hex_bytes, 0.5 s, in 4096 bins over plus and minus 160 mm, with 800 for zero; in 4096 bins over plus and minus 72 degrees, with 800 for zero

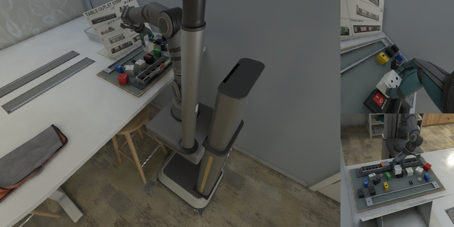R -168 489 963, 0 100 0, 57 0 82, 40, tips 13 13 104, 17 66 105, 3 66 105. Base. Camera 1607, -5 77 64, 100 6 0

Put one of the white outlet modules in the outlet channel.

56376C804808805387AF4800800800800800800800800800800800800
